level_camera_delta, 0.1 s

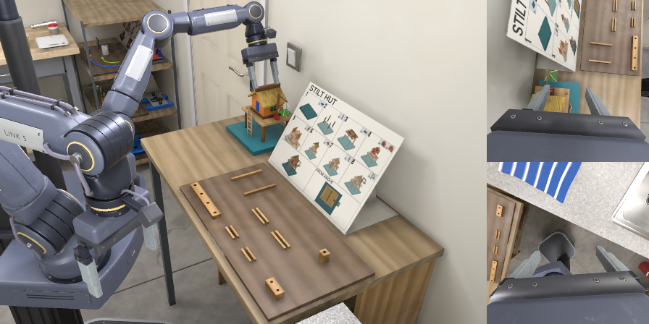R -192 523 517, 0 100 0, -55 0 -83, 110. L 72 577 1391, 21 90 -38, -88 1 -47, 70. Base. Camera 827, 0 54 84, 100 0 0

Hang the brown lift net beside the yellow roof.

R500500500500500500500 L454484473500500500500
